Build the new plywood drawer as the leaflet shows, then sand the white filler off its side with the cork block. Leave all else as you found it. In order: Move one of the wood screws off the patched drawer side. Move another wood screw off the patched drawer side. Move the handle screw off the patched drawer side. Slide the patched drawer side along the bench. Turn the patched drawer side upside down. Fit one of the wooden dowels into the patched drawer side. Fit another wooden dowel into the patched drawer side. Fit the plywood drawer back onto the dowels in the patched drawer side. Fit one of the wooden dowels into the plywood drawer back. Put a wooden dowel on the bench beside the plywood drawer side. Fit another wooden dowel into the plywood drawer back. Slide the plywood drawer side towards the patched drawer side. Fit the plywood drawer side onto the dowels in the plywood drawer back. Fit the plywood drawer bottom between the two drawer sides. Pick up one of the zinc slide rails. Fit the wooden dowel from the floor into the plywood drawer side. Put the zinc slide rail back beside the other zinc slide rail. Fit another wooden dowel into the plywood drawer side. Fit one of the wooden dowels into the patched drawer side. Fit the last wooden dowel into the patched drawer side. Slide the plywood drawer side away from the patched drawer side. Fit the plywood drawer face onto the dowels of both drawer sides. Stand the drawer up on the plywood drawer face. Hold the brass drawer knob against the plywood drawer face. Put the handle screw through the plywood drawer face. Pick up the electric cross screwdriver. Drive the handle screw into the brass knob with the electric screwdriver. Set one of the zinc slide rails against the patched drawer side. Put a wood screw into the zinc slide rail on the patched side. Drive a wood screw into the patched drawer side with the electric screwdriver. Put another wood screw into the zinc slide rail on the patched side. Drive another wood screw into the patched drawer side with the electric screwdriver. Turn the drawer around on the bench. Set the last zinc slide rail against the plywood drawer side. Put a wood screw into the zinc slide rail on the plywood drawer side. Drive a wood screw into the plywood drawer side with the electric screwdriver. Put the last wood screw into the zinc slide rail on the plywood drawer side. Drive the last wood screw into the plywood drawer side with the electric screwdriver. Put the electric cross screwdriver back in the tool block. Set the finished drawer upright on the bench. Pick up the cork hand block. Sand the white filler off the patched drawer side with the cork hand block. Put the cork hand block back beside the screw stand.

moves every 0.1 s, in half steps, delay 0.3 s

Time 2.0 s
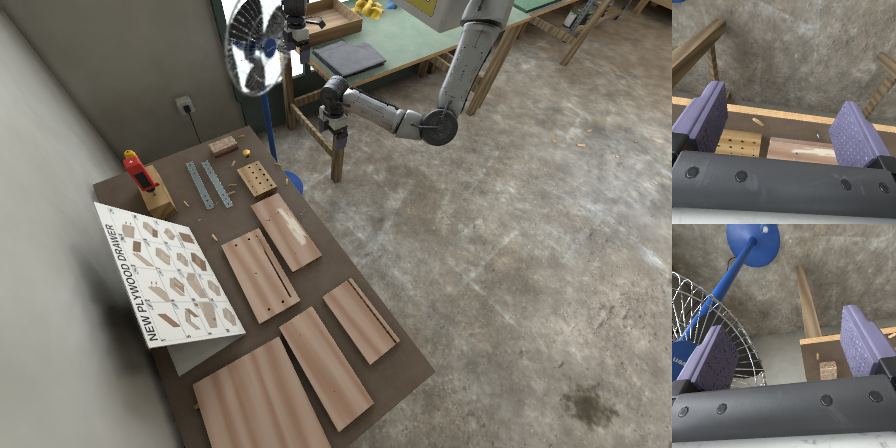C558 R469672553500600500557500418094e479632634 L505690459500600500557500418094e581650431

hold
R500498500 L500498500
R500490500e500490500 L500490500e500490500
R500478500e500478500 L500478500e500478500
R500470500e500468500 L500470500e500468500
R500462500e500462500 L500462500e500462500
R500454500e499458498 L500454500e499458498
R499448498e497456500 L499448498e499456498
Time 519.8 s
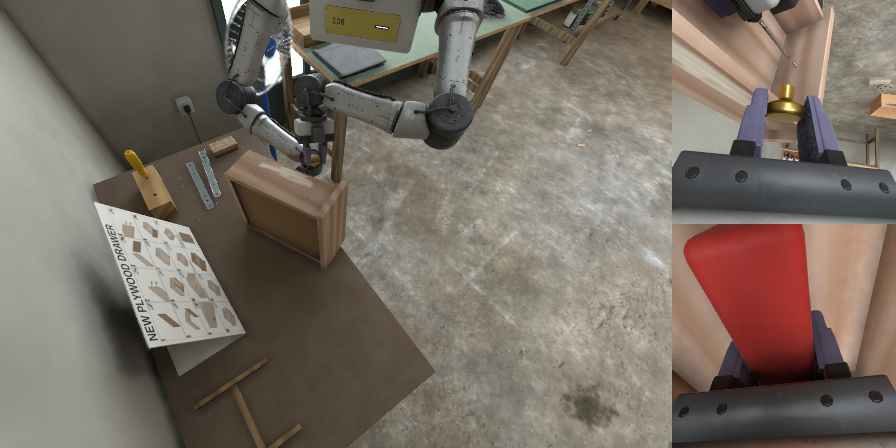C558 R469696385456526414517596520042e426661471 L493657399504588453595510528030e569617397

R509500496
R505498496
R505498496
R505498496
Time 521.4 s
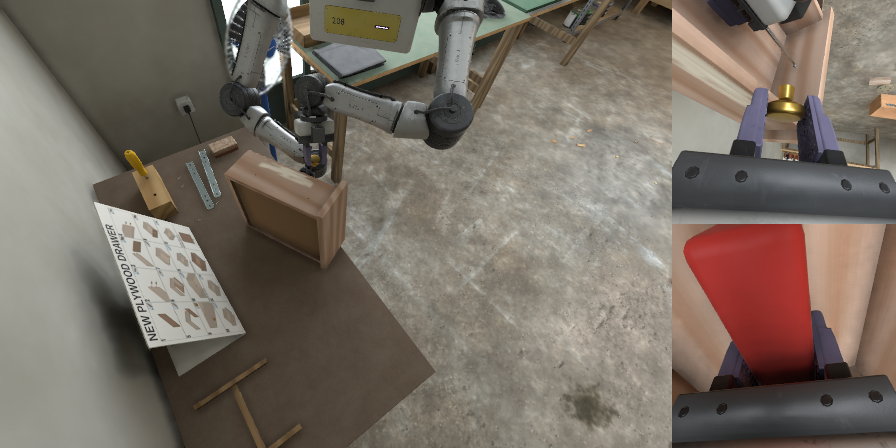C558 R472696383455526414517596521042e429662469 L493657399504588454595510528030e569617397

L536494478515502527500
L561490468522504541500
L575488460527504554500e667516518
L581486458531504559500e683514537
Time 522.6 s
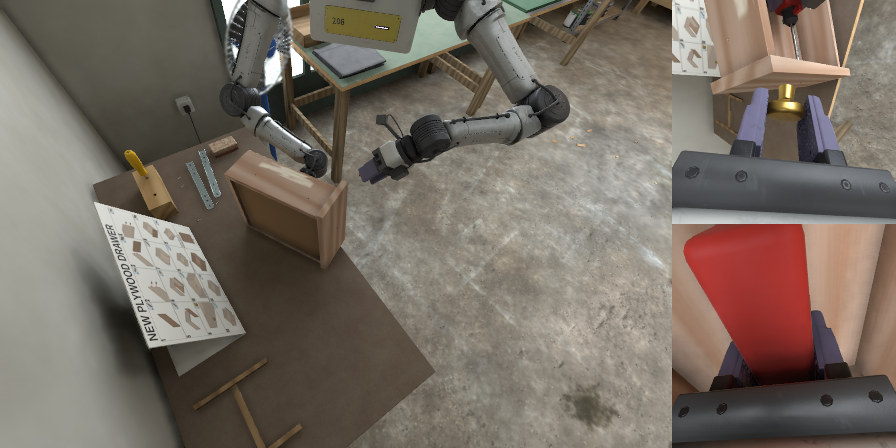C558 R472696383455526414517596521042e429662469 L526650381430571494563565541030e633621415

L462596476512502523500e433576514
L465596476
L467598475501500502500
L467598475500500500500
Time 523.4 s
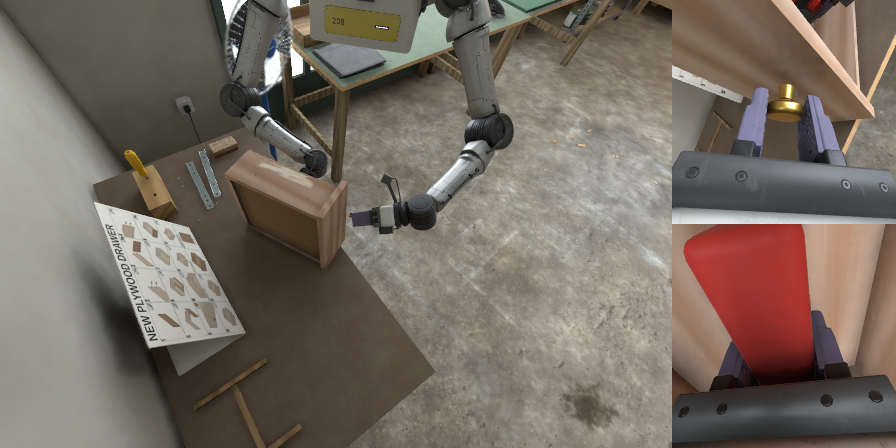C558 R472696383455526414517596521042e429662469 L520683368407536507534576555030e617648425

L496510498
hold
hold
hold
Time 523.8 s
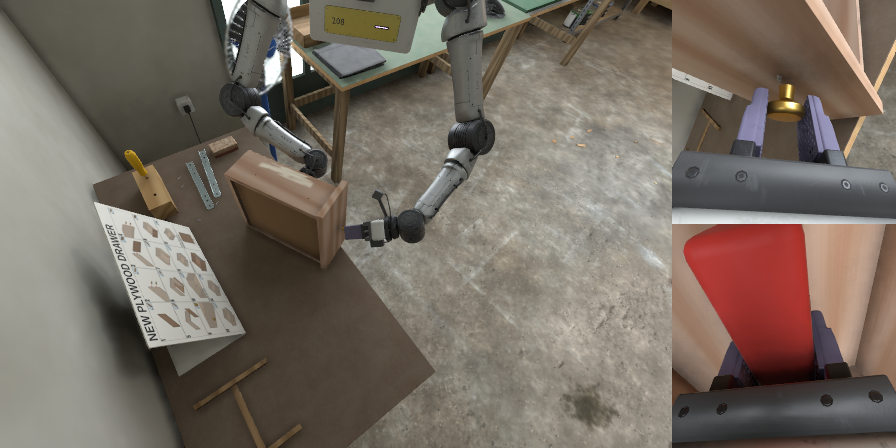C558 R472696383455526414517596521042e429662469 L517693365407536507534576555030e606653425

hold
L499498498
hold
hold
L499500498
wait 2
L492498496496494495500
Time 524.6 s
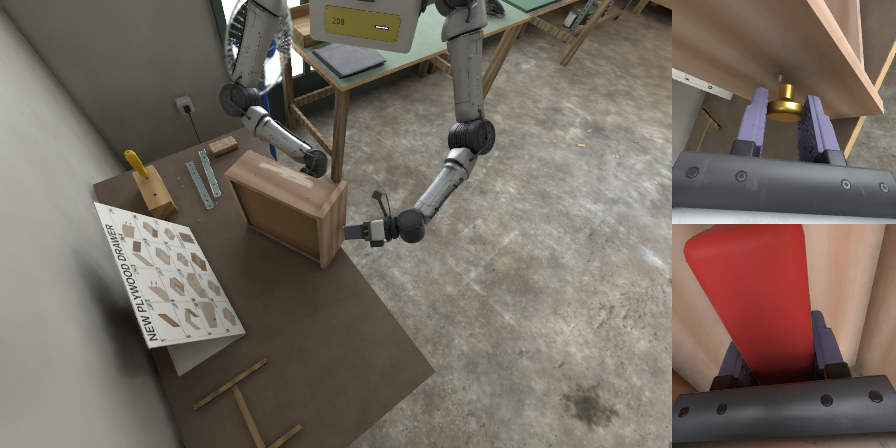C558 R472696383455526414517596521042e429662469 L517693365407536507534576555030e606652425

L485498493494488492500
L485496496495490494500
L490498500
L494500502
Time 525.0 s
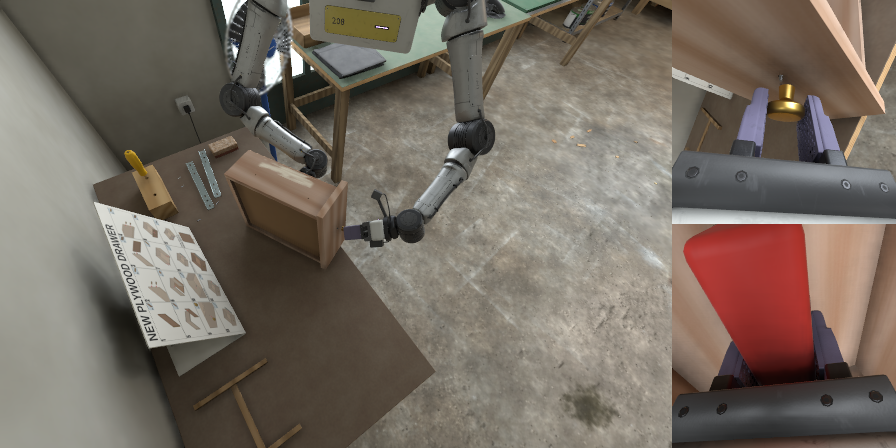C558 R472696383455526414517596521042e429662469 L516693365408538505534576555030e606652425

L492500503
L494502502
hold
L497502502
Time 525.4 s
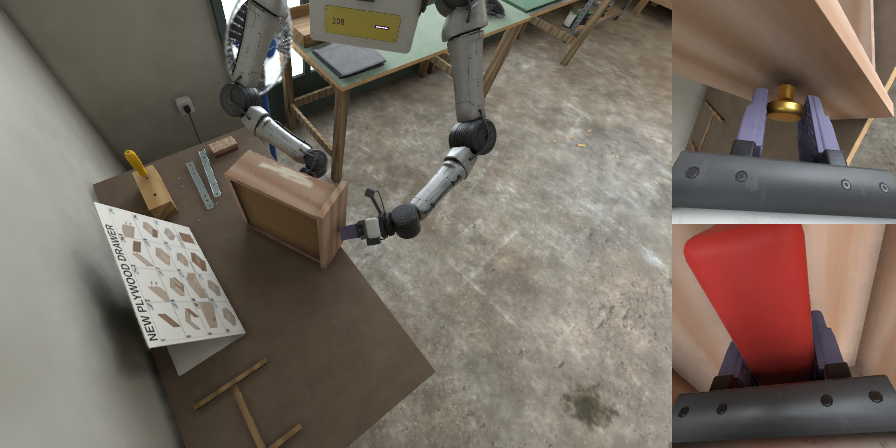C558 R472696383455526414517596521042e429662469 L514693364409540500534577555030e606652425

L498500504
L497498502
hold
L496498498
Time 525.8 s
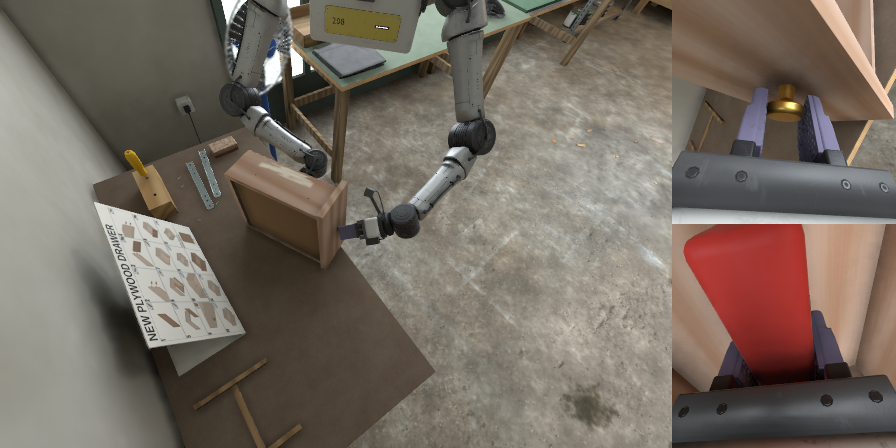C558 R472696383455526414517596521042e429662469 L513693365409540500534577555030e606652425

hold
L496500498
hold
L497502500
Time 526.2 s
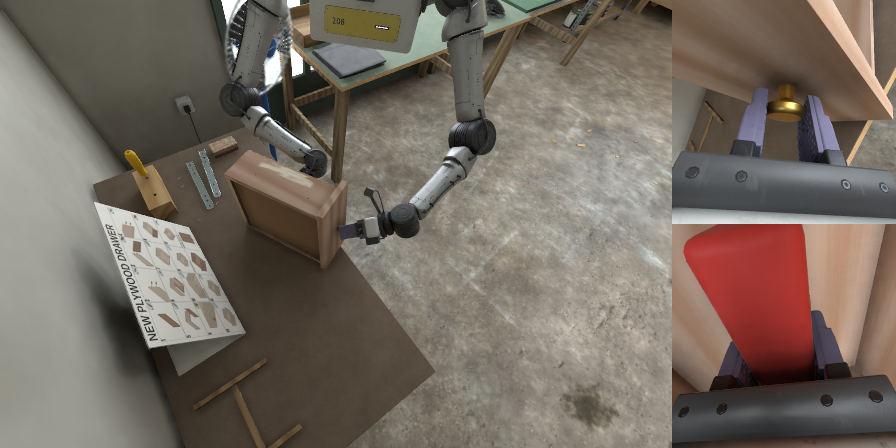C558 R472696383455526414517596521042e429662469 L513693365409541500534577555030e606652425

L498500501e505494494
Le505494494
hold
hold
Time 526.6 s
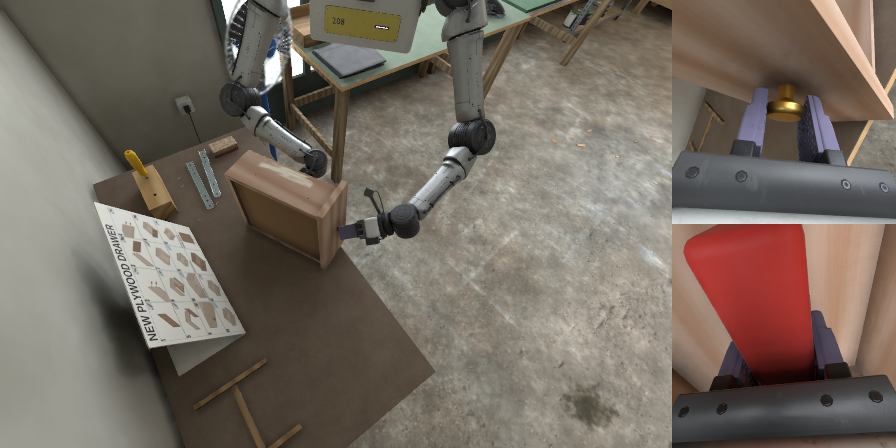C558 R472696383455526414517596521042e429662469 L513693365409540500534577555030e606652425

R500498500 L497500502
R502498499 L495500504
R503498498 L492500506502502499500
L490500507
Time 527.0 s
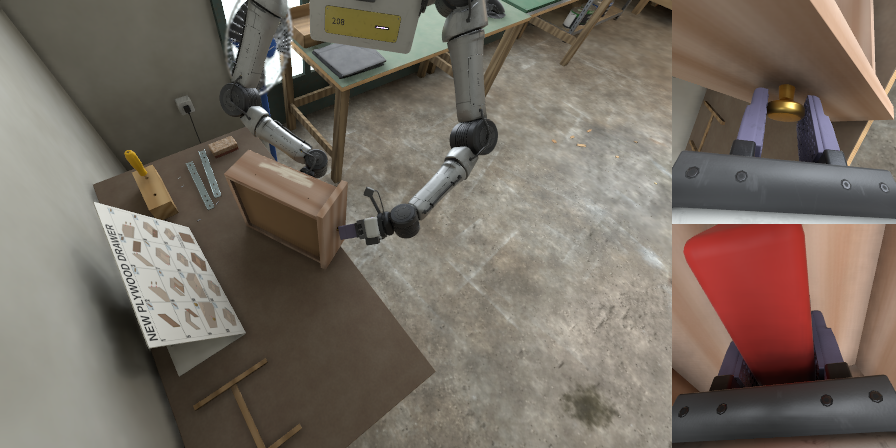C558 R472696383455526414517596521042e429662469 L513693365409540500534577555030e607651424

R504498499500498500500 L489500508501502502500
R506496498 L487500509
R508496497 L487500509501504502500
R509496496499498498500
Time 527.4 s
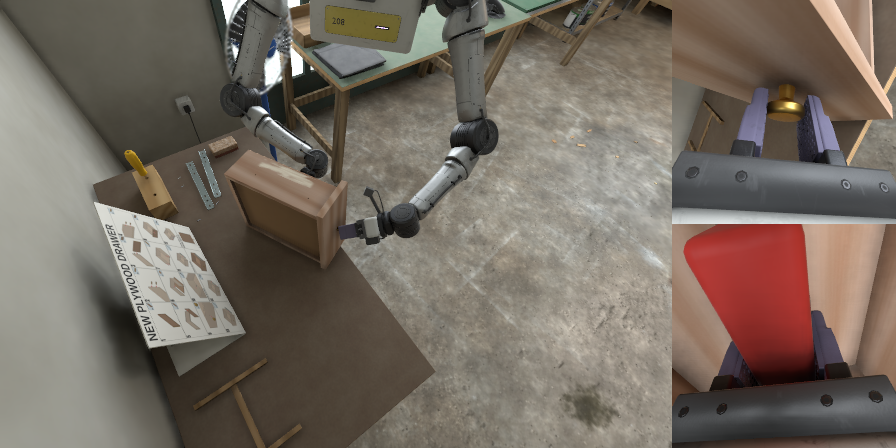C558 R472696383455526414517596521042e429662469 L513693365409541500535576555030e607651424

hold
hold
hold
hold
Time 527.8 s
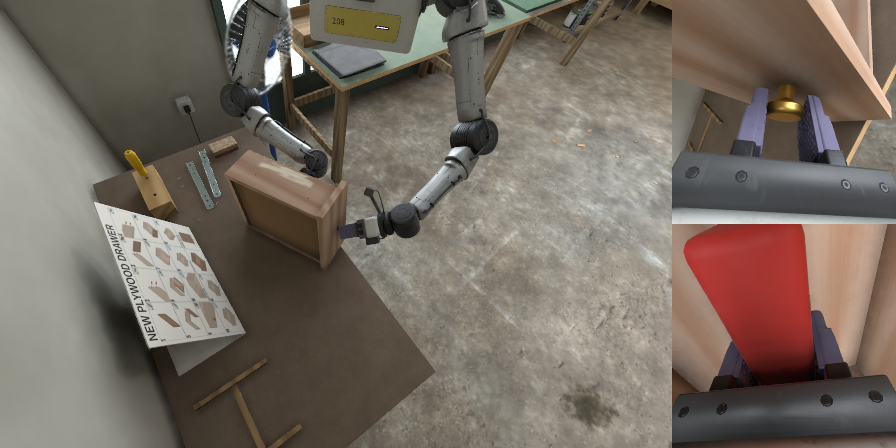C558 R472695383455526414517596521042e429662469 L513693365409541501535576555030e607651424

hold
R510496497
hold
hold
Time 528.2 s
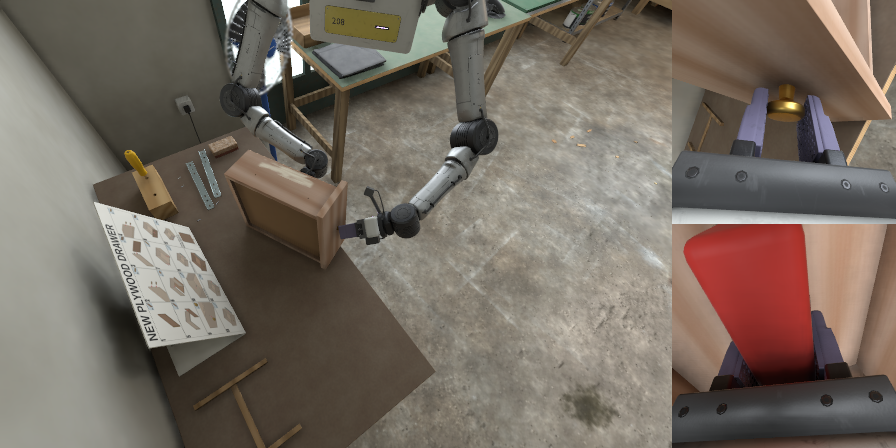C558 R472695383456526414517596521042e429662469 L513693365409541501535576555030e607651424

hold
hold
hold
hold
